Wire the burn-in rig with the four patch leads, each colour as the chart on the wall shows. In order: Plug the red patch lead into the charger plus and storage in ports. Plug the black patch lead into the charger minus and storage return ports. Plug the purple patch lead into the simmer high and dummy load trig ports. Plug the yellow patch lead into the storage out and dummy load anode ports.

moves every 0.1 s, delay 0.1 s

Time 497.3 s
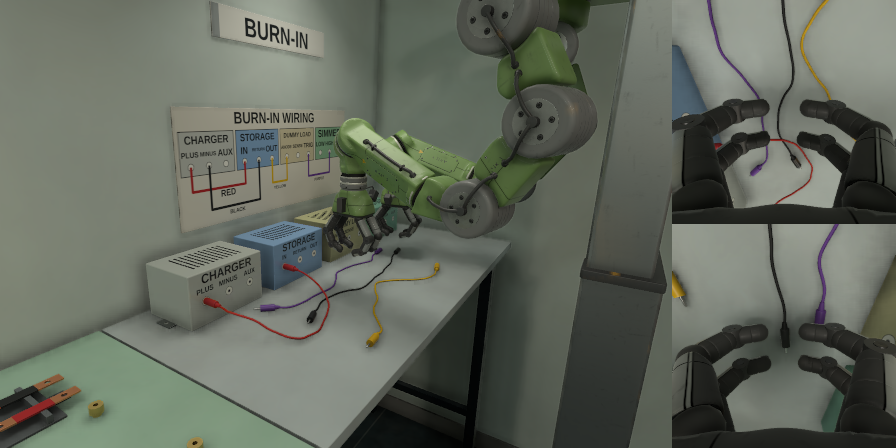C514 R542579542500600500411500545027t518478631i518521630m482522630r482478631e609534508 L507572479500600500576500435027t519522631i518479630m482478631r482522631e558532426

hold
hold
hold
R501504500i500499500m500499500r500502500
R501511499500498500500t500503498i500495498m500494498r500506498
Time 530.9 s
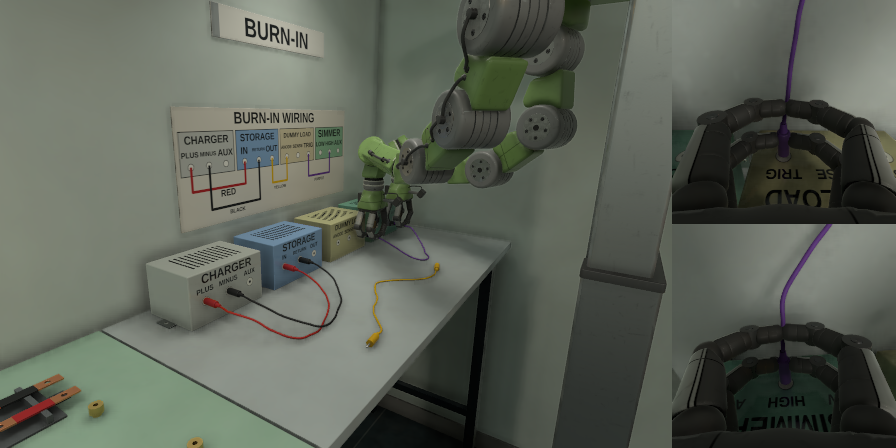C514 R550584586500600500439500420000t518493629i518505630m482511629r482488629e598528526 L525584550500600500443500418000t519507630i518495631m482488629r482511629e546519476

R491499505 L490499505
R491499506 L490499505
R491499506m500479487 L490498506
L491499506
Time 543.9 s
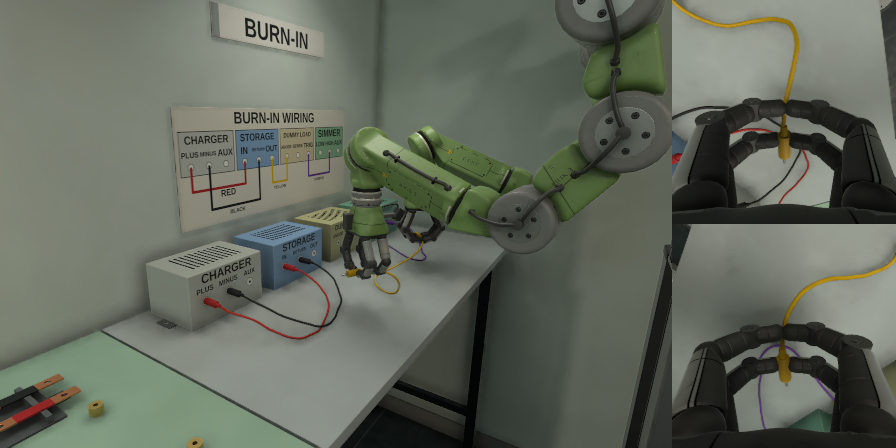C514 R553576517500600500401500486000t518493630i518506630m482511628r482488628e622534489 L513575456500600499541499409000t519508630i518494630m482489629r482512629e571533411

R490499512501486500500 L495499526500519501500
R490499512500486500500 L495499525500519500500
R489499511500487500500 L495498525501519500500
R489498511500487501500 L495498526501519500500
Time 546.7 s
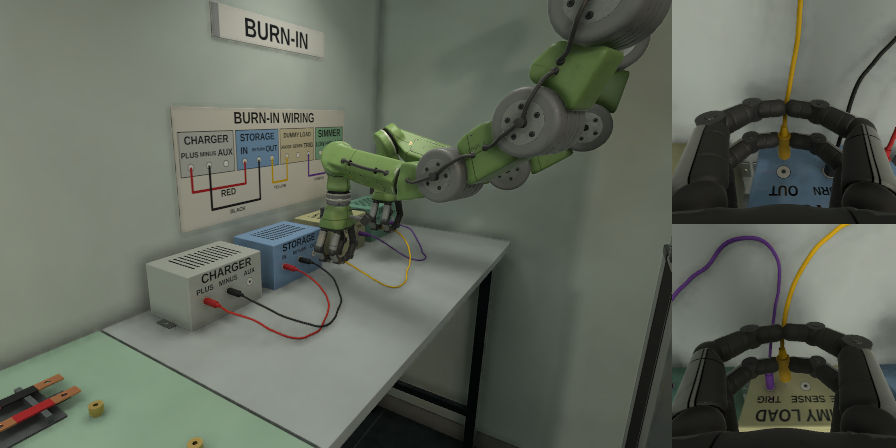C514 R534575538500600501444501417000t518493630i518506630m482511628r482488628e602525502 L499585499499600500444499417000t519508630i518494630m482489629r482512629e550520441

hold
L497499501500503500500
L493499502500506500500
L493500503
L495500503
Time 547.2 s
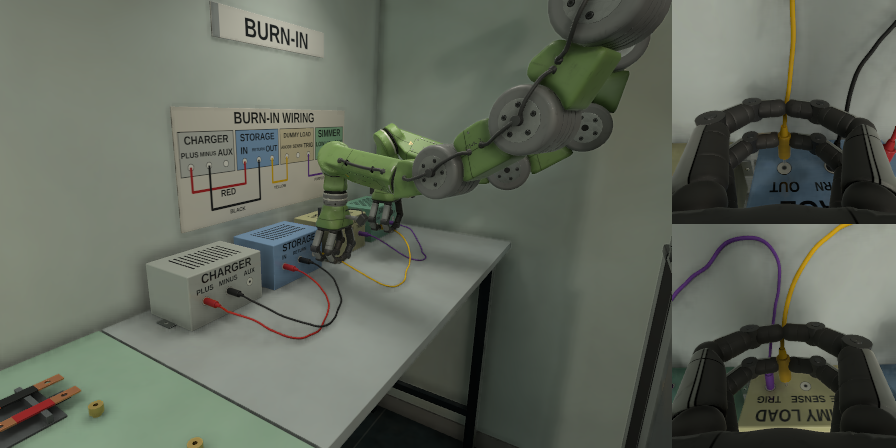C514 R534575538500600501444501417000t518493630i518505630m482511628r482488628e602525502 L497585500499600499440499420000t519508630i518494630m482489629r482512629e549519442

L496499502
L496499502
L495499503
L495498503
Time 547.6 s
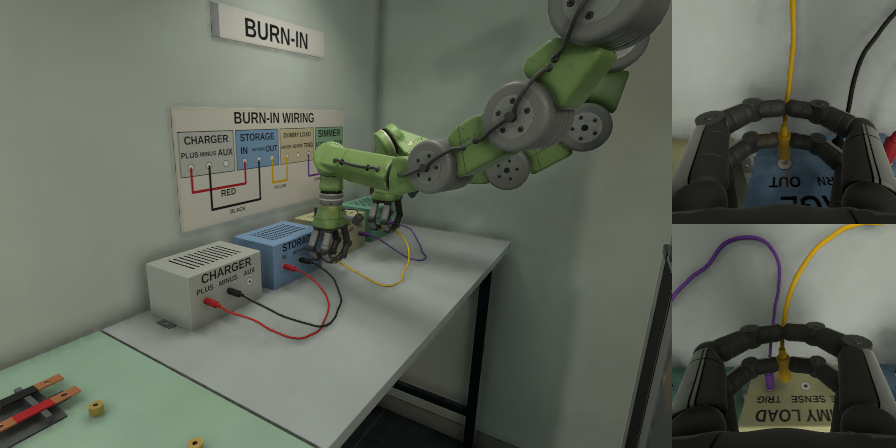C514 R534575538500600501444501417000t518493630i518505630m482511628r482488628e602525502 L495585502499600499440499420000t519508630i518494630m482489629r482512629e546517444

L497499501
L499499500
hold
hold
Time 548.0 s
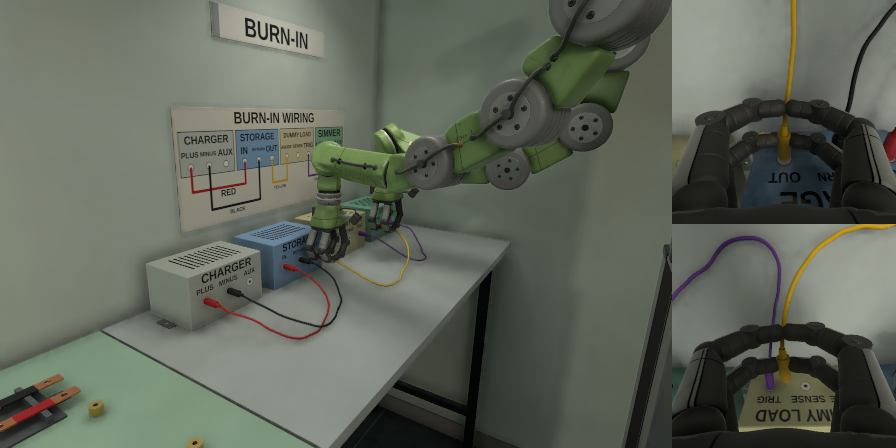C514 R534575538500600501444501417000t518493630i518505630m482511628r482488628e602525502 L494585502499600500440499420000t519508630i518494630m482489629r482512629e545516445

L496499502
L493499504
L491498505
L490499505500501500500
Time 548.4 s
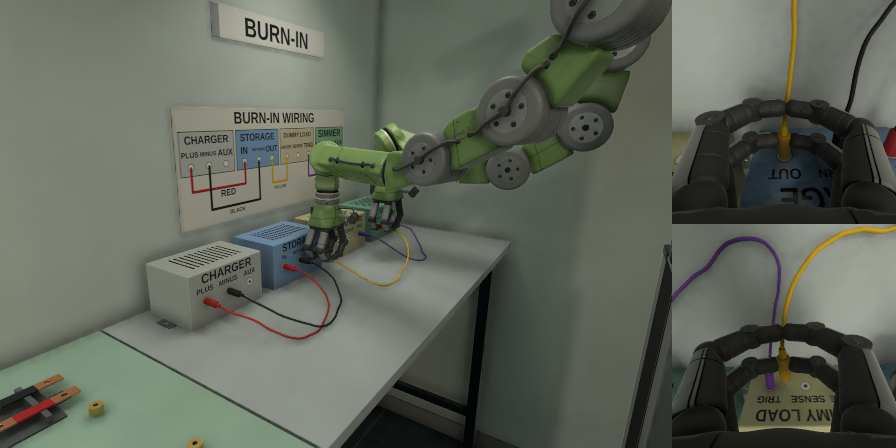C514 R534575538500600501444501417000t518493630i518505630m482511628r482488628e602525502 L492585503500600499440499420000t519508630i518494630m482489629r482512628e544514446

L490498505
L491498505r500479488
L493499503
L496498502
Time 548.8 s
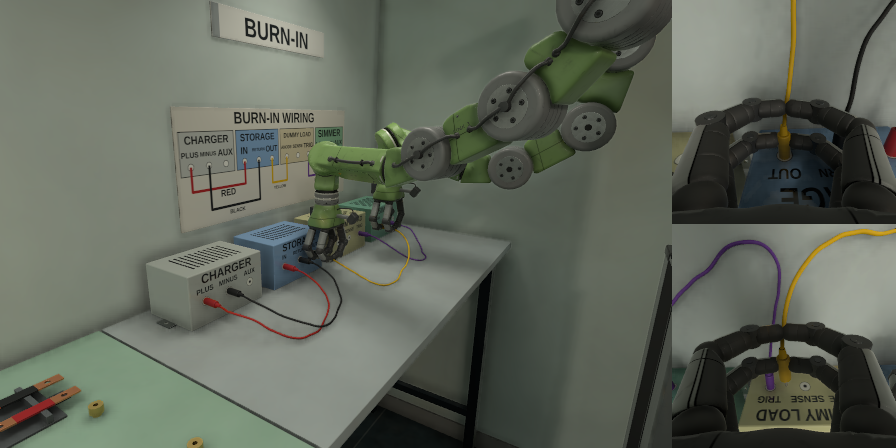C514 R534574537500600501444501417000t518493630i518505630m482511628r482488628e601525502 L492585503500600500440500420000t519508630i518494630m482489629r482512628e542512447

L499499500
L501499499
hold
L500499499r500479487
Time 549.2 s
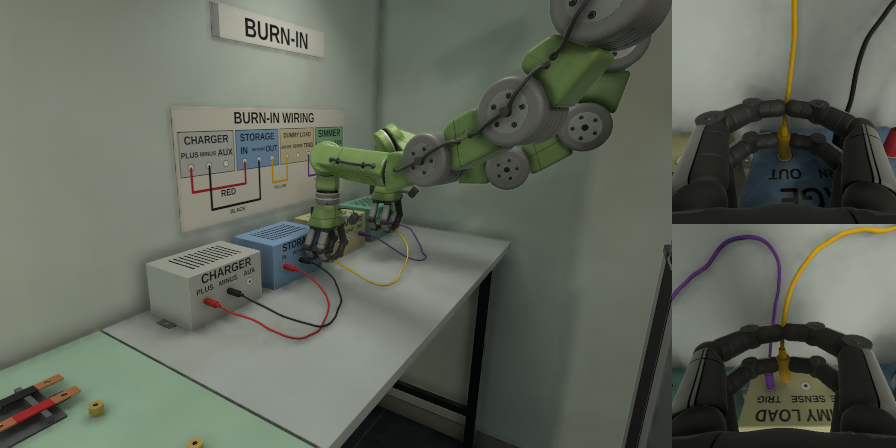C514 R533575538500600501444501417000t518493630i518505630m482511628r482488628e601525502 L493585503499600500440499420000t519508630i518494630m482489629r482512628e544514446

R501499499
hold
Lt500486490i500523483
R500499500 Lt500492494i500515489m500515491r500486492
L499499500t500504499i500498497m500501498r500499499
Lt500513501i500486500m500491501r500508502
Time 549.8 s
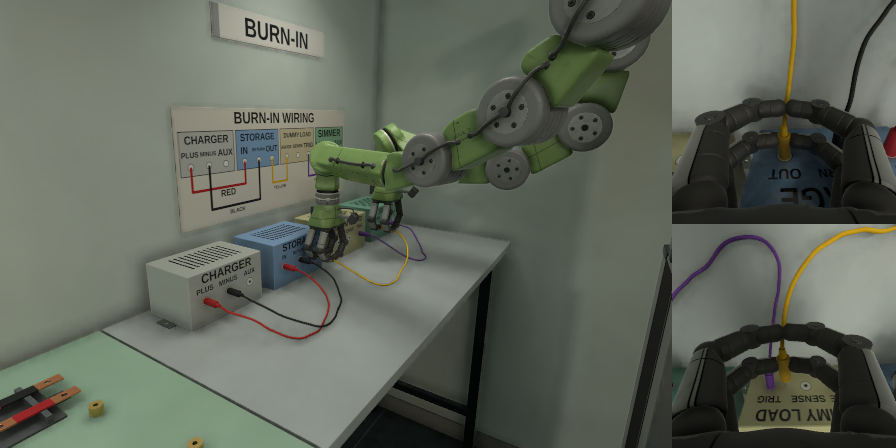C514 R533575538500600501444501417000t518493630i518505630m482511628r482488628e601525502 L493585503500600500439499420000t519508630i518494630m482489629r482512629e544514446

Lt500514501i500483500m500489501r500509502
Lt500511502i500484502m500489502r500510502
L501499499t500504501i500493501m500495501r500505501
R501499499 L502495498i500499500m500499500r500501500
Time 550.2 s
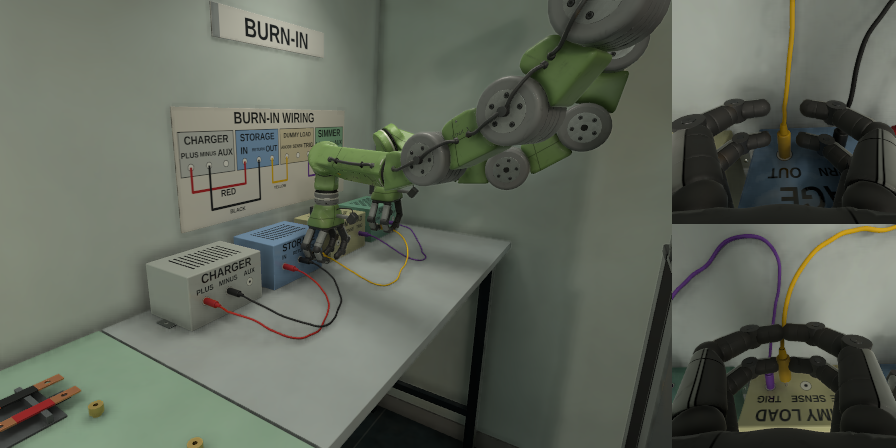C514 R533575538500600501444501417000t518493630i518505630m482511628r482488628e601525502 L492585503500600499439499421028t519522631i518478630m482478631r482522631e544514446

L504490497t500499500i500501500
L507483495
R500499498 L510479492500500499500
R497499495 L515480484
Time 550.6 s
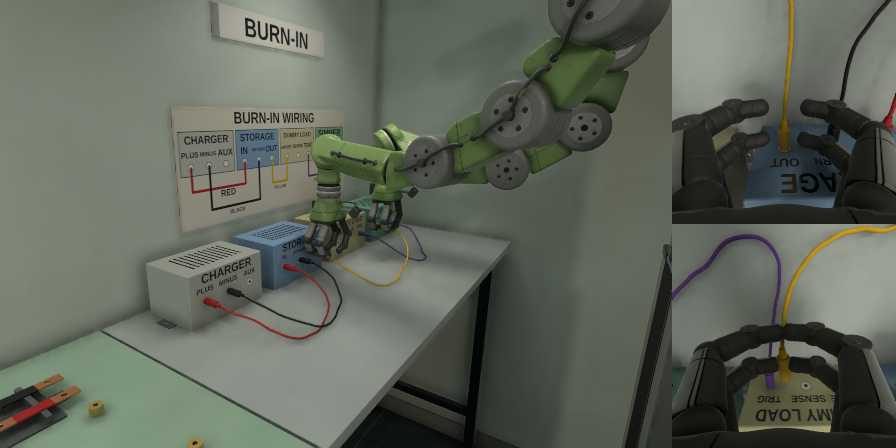C514 R533575538500600501444501417000t518493630i518505630m482511628r482488628e601525502 L494580502499600500439500421027t519522631i518478630m482478631r482522631e545515445

R494499490 L519485475500499499500
R488498481 L514490466500496500500
R481499473499500500500 L505494461500492500500
R475501468e490498497 L497496460499490499500e505504478
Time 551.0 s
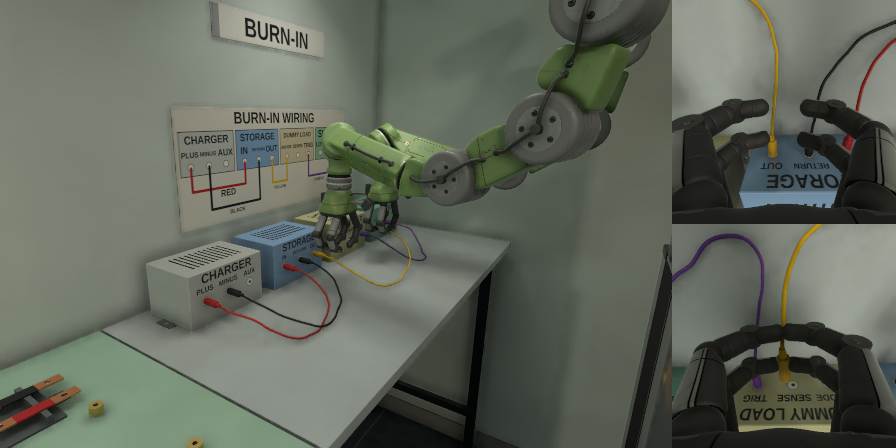C514 R529575532500600501444500417000t518494630i518505630m482511628r482488628e600524501 L500574491499600501443500418027t519522631i518478630m482478631r482522631e552521436

R472505468 L491496461499489499500
R474514481 L489497466499490499500
R480522495 L492497473499492500500
R488520502 L495498482499495500500
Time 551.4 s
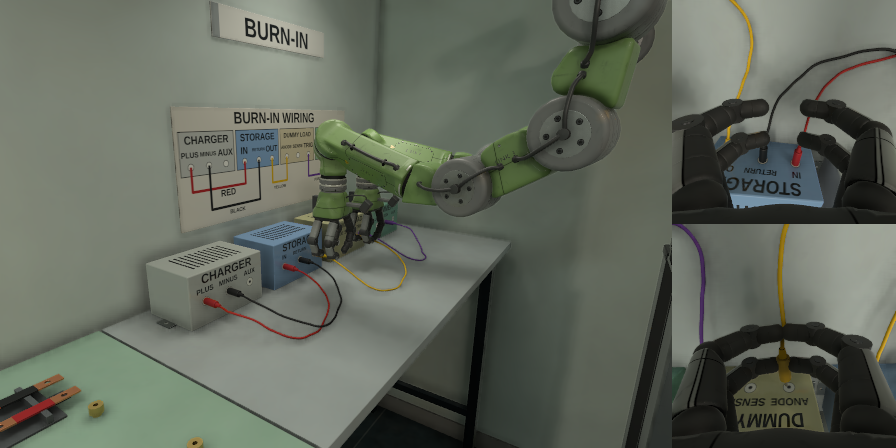C514 R517579522501600500444501417000t518494630i518505630m482511628r482488628e591522498 L496572475501600500456501410027t519522631i518478630m482478631r482522631e554523427

R495513504 L498498490500497500500
R499505503
R501500501 L502499498
hold
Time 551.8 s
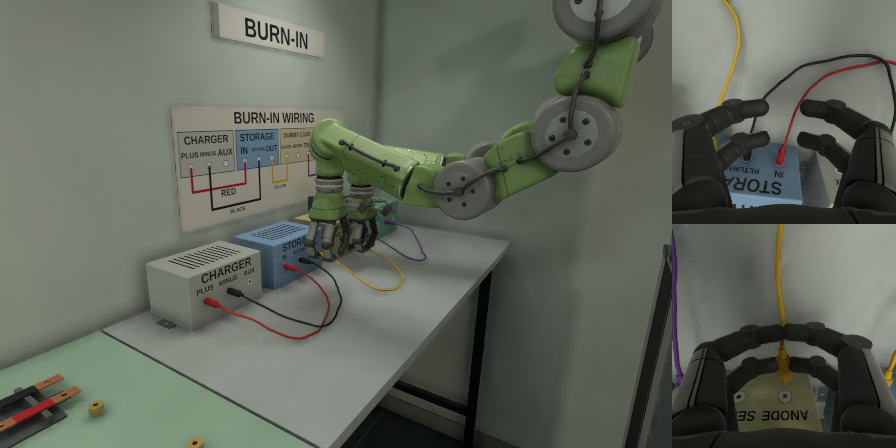C514 R514584523500600500444500417000t518494630i518505630m482511628r482488628e588521499 L495572471500600500459501409027t519522631i518478630m482478631r482522631e554524424

hold
hold
hold
L501500501
R501500501
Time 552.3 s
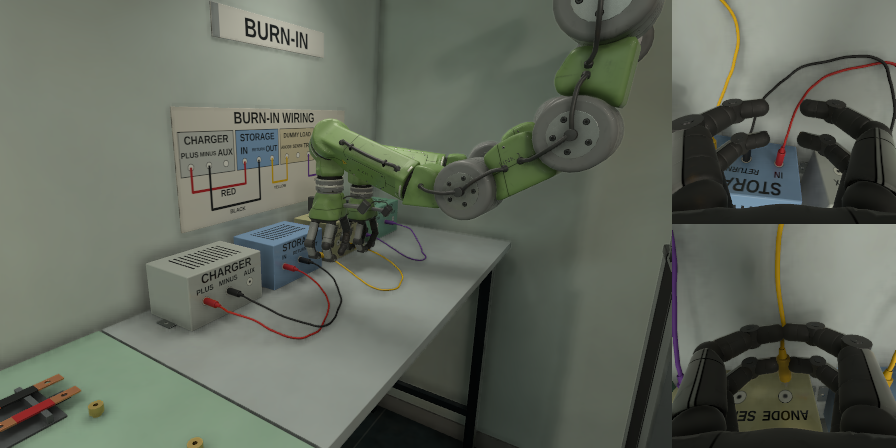C514 R515584523500600500444500417000t518494630i518505630m482511628r482488628e588521499 L495572471500600500459500409027t519522631i518478630m482478631r482522631e554524424

hold
hold
hold
R497499501500503501500r500521487
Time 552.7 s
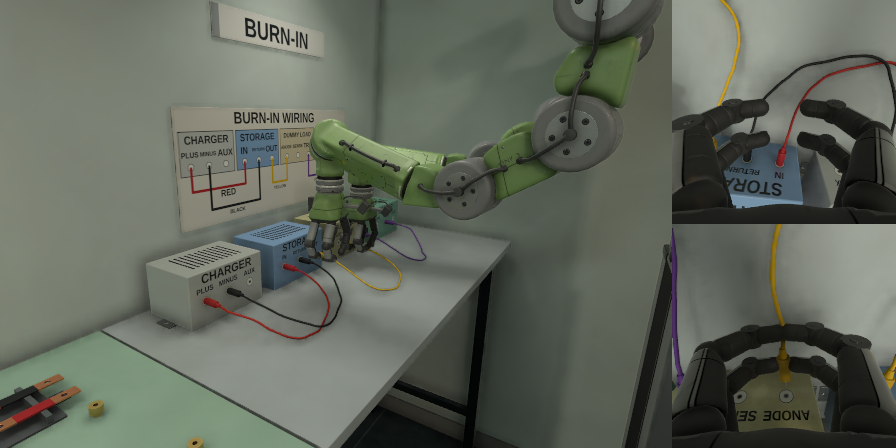C514 R515585523500600500444500417000t518494629i518504630m482511628r482488628e588521499 L495572472500600500459500409027t519522631i518478630m482478631r482522631e554524424

R493499502500506501500
R493499503
R494498503500502500500
R496499503
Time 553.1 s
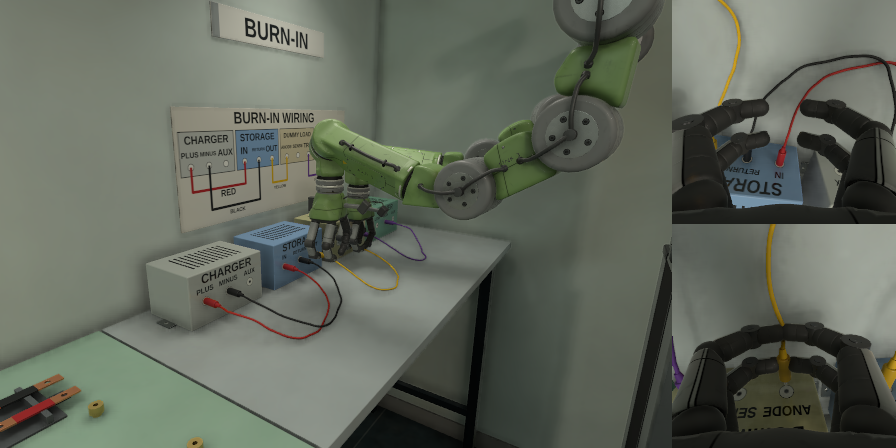C514 R512585524499600500440499420000t518494629i518505630m482511628r482488628e586520500 L495572471500600500459500409027t519522631i518478630m482478631r482522631e554524424

R496499504
R496499504 L501499500
R496499503
R497499502
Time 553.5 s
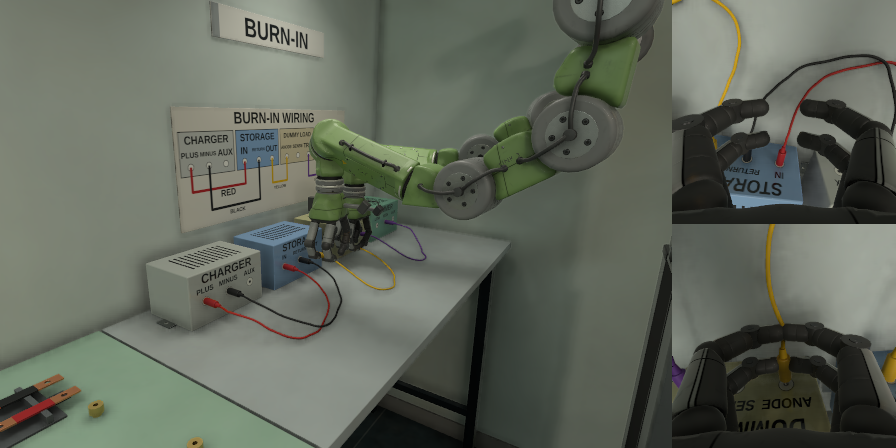C514 R510585526500600500439499421000t518494629i518505630m482511628r482488628e583517501 L495572472500600500459500409027t519522631i518478630m482478631r482522631e554524424

hold
hold
hold
R497499503
R494499505
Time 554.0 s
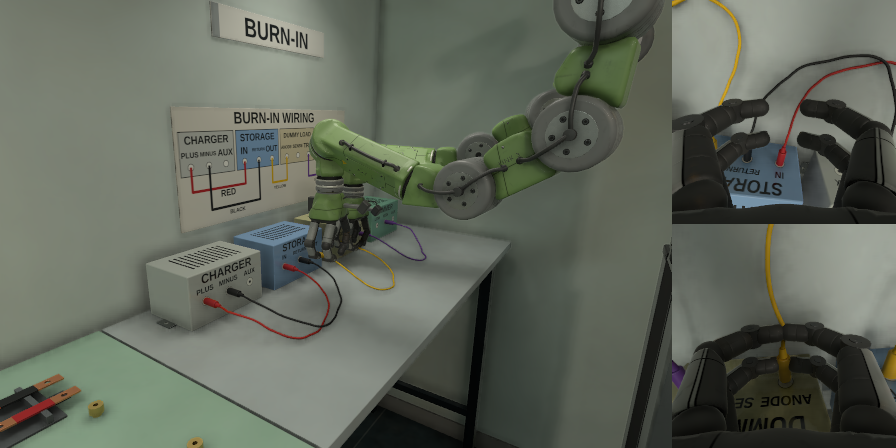C514 R509585526499600500439499421000t518494629i518505630m482511628r482488628e582516501 L495572472500600500459500409027t519522631i518478630m482478631r482522631e554524424

R492498506
R492498506
R492498506
hold
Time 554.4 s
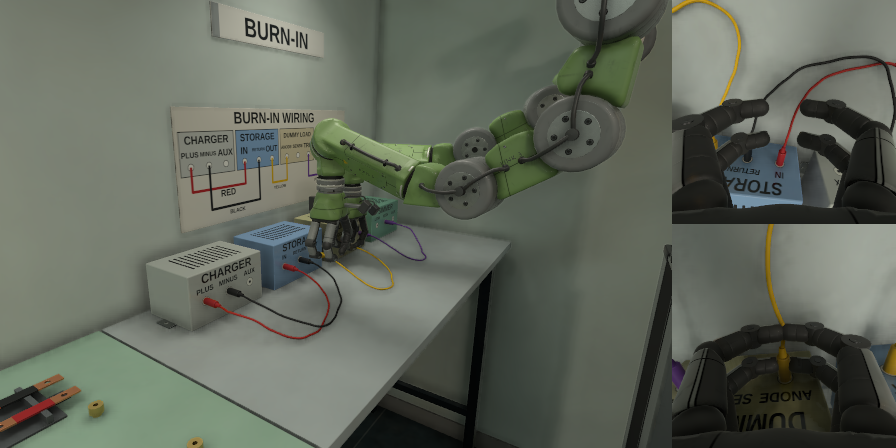C514 R507585527500600499439499421000t518494629i518504630m482511628r482488628e580513503 L495572471500600500459500409027t519522631i518478630m482478631r482522631e554524424

R495499504t500514490
R498499503
R500499501
R502499499
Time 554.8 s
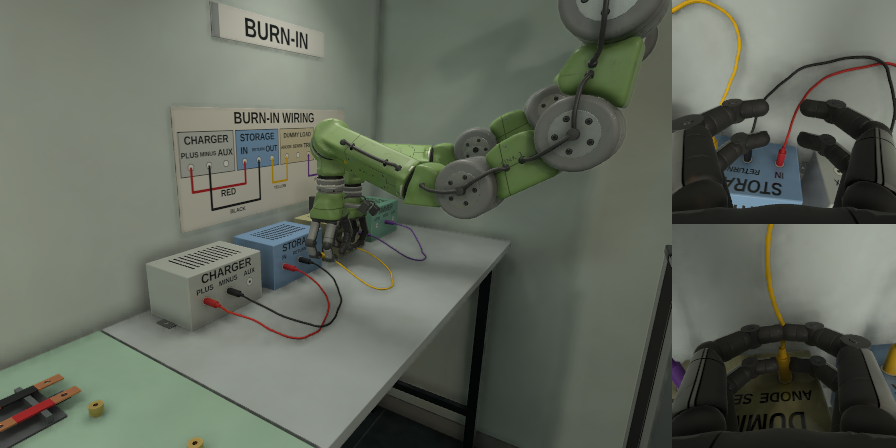C514 R508585527499600500439499421000t518494629i518504630m482511628r482488628e580514502 L495572471500600500459500409027t519522631i518478630m482478631r482522631e554524425

hold
hold
hold
hold
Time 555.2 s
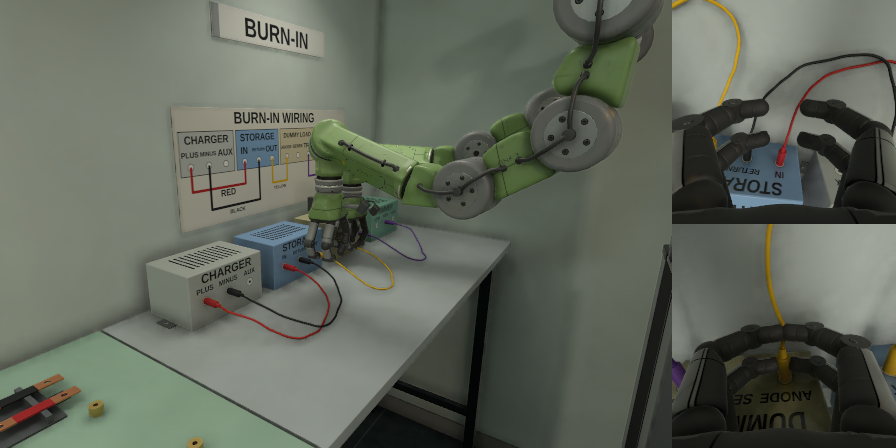C514 R508585527499600500439499421000t518494629i518505630m482511628r482488628e581515502 L494572472500600500459500409027t519522631i518478630m482478631r482522631e554524424

hold
Rt500512492i500480485m500481489r500519489
Rt500502497i500492493m500491495r500510495
R500499500t500490501i500509499m500505500r500496500
Rt500485501i500517500m500510502r500491502
Rt500485501i500518501m500511502r500490502
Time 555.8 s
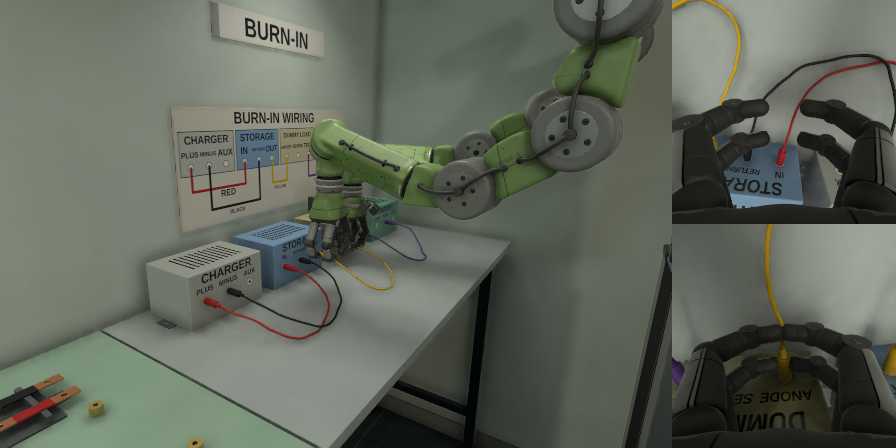C514 R508584527499600500439500421000t518491629i518506629m482512628r482487629e581515502 L495572472500600500459500409027t519522631i518478630m482478631r482522631e554524424

R501499500t500492501i500512502
R503493499t500498500i500504501m500503501r500497501
R506487496
R513480492r500501500
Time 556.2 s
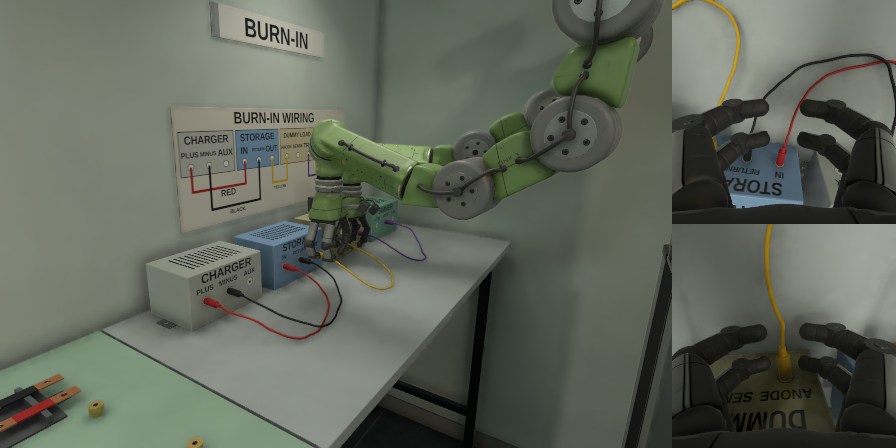C514 R507584527499600500439499421029t518477631i518522631m482522630r482478631e581515502 L494572472500600500459500409027t519522631i518478630m482478631r482522631e554524424

R519474488500499499500
R526478484500498499500
R528485482500497499500
R521489486500496499500
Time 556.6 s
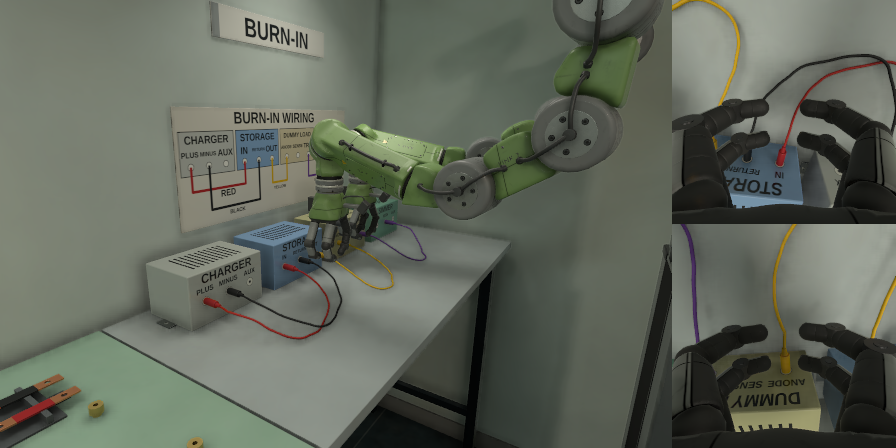C514 R515574522499600500440500420028t518478630i518522631m482522631r482478631e589520498 L495572472500600500459500409027t519522631i518478630m482478631r482522631e554524424

R511490493500495499500
R504494497
hold
hold
